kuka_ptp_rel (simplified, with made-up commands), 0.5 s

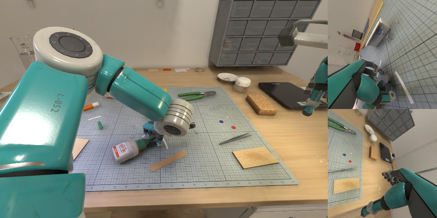R joints 127 9 -81 73 -102 94 -117, 429 19 208, 0 0 -100, 100 0 0, 63, tips 10 -8 81, 14 69 82, 3 70 83, -8 70 80, -19 69 68. L joints -38 129 30 122 76 -89 133, 320 275 6, -16 8 -98, -28 -96 -3, 13, tips 11 -14 73, 11 -45 73, 4 -28 44, -6 -28 39, -14 -27 35. Torso joints 173. Camera 138 62 326, 58 55 -59, 69 -73 0

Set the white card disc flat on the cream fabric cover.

L: PTP_REL {A1 0.86, A2 1.21, A3 1.23, A4 -1.56, A5 2.10, A6 -0.60, A7 -1.59}
L: GRIP(15.0)
L: SET_thumb({thumb_x -0.2, thumb_y -1.0, thumb_z -0.5})
L: SET_middle({middle_x 0.0, middle_y 0.1, middle_z 2.1})
L: SET_ring({ring_x 0.1, ring_y 0.9, ring_z 3.0})
L: SET_little({little_x -0.1, little_y 0.5, little_z 2.0})
